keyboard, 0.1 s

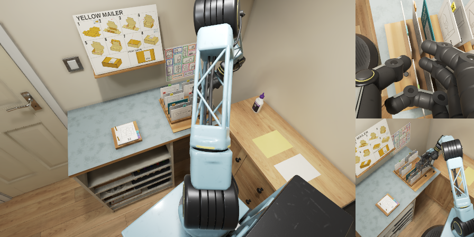R 129 703 801, -59 80 -8, -12 1 99, 12, tips 0 -18 176, 30 19 178, 0 17 178, -30 -25 119. Camera 905, 0 76 65, 100 0 0

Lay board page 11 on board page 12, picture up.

> d13 f6 w5 i2 q3 l1
